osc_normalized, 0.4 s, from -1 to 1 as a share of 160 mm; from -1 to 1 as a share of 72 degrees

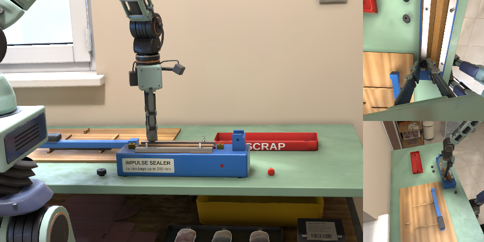R 418 -263 103, 0 1 -100, -95 -31 0, 22. Base. Camera -1110 -613 504, 96 17 -23, 16 -99 -5

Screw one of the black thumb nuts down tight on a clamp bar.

[0.001, -0.001, -0.001, -0.001, 0.004, -0.646, 0.82, 0.000, 0.000, 0.000]
